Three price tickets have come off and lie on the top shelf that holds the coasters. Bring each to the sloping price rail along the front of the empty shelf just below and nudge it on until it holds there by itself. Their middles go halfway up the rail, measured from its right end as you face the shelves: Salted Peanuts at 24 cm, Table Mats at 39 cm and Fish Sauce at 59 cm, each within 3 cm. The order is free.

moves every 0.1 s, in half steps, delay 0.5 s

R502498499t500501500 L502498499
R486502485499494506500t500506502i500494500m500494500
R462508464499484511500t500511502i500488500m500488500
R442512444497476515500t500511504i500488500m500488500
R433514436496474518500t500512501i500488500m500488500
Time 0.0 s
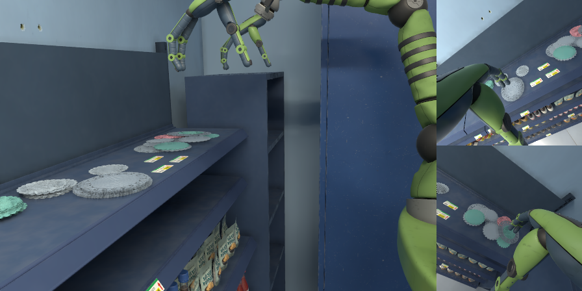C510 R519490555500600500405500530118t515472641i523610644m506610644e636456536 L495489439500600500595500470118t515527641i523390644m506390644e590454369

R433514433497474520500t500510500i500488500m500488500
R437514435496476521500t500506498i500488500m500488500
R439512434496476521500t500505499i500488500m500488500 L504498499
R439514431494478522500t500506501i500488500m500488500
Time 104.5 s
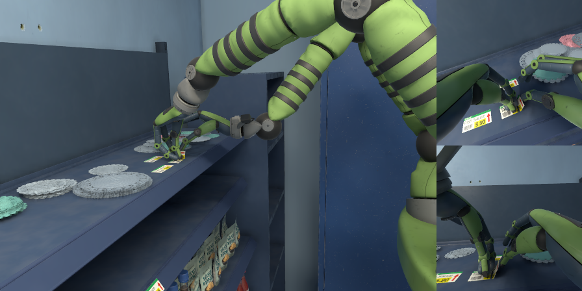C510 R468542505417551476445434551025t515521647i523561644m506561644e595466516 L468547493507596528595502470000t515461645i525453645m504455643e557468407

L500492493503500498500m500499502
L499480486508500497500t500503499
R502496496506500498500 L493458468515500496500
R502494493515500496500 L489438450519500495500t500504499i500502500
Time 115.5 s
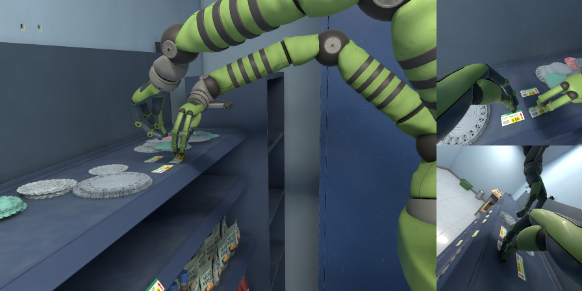C510 R469545498469589466476458412002t515531646i524548644m506549645e579481525 L462528471512589545595502470000t515461645i525453645m505455644e558466384

R498456481t502513499 Li499502499
R501448479
R511436479
R518430481
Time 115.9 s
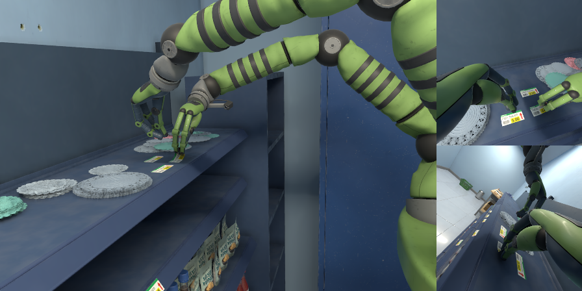C510 R469544499469589466476458412000t514534646i523546643m506548644e579481525 L462528471512589545595502470000t515461645i525453645m505455644e558466384

R519444488
R514464492
hold
hold
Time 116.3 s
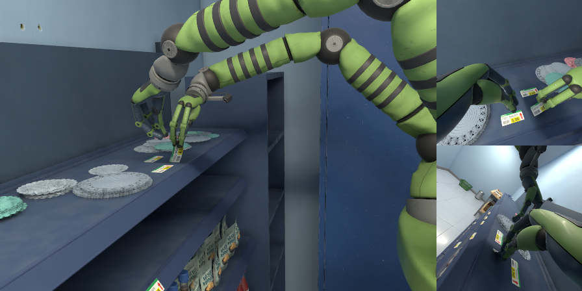C510 R469538496469589466476458412000t514534646i524546643m506547643e580479523 L462528471512589545595502470000t515461645i525453645m505455644e558466384

hold
hold
hold
hold
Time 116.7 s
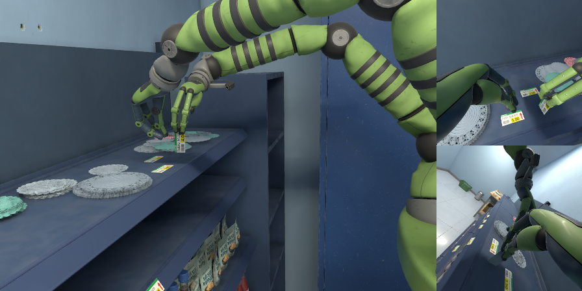C510 R471530494469589466476458412000t514534646i524546643m506547643e583476522 L462528471512589545595502470000t515461645i525453645m505455644e558466384

hold
hold
hold
hold
Lt499505499
hold
hold
Lt499504499
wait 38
Rt501513499i498493497m500495498
hold
hold
hold
hold
hold
hold
hold
hold
hold
hold
hold
hold
hold
hold
hold
hold
hold
hold
hold
hold
hold
hold
hold
hold
hold
hold
R547490502499498508500 L543498490504500505500
R592482505499498518500 L582500482506502511500
R634488510498496530500 L620510478511504517500
R651506515498496540500 L635522485514506525500
R647540523499494544500 L632546497516508528500
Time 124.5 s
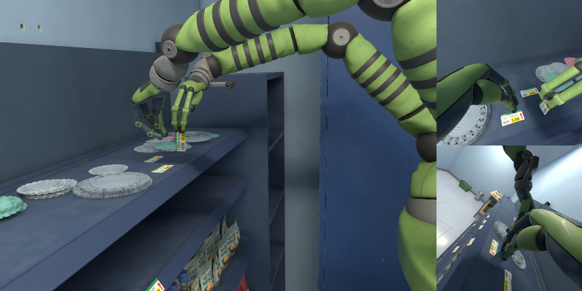C510 R471529494469589466476458412000t514534646i524546644m506547644e583476522 L462528471512589545595502470000t515462645i525453645m505455644e558466384

R638566528498494547500 L622566507515508529500
R623590531498492547500 L611582520515508529500
R607606534498492547500 L599592530516508531500
R588622536499492548500 L587602537516510531500
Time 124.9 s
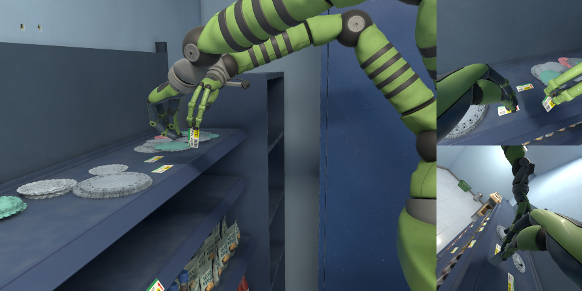C510 R486528495458584464483454413000t514534646i524546644m506547644e600465527 L476529469506587549594511469000t515462645i525453645m505455644e569461376

R568634539499494548500e461532538 L573608545516510531500
R549640541499494548500e425552540 L559612550516510531500
R532646541499494548500 L547616555518510529500e379562546
R513648540498494550500 L534620557519510531500i499502499
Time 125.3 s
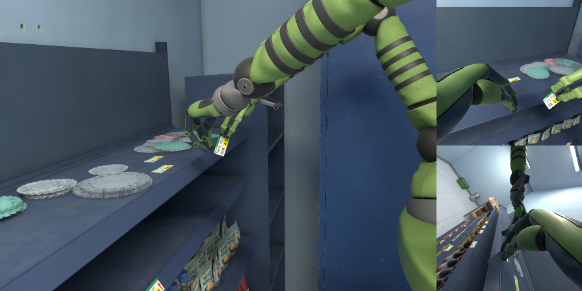C510 R505539500440570461498451413000t514534646i524546644m506547644e614461535 L493540472495583556590528466000t515462645i525453645m505455644e575459368

R498650540498494550500 L522622558519508531500
R481648537499494548500 L509622561517508532500
R466642534499494544500 L499622561516508531500
R455630530500496533500 L486620561515508529500
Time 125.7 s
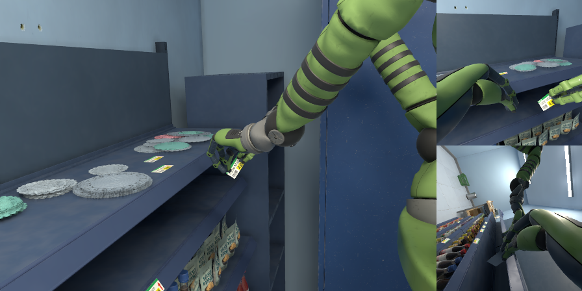C510 R512559506426552458514452414000t514534646i524546643m506547644e606467542 L502557480484576563582546465000t515462645i525453645m505455644e562465371

R450614526 L476616561515508526500
R451586525 L468608557512506519500
R457560526e458572507 L465594552
R468538530e472554506 L468570547
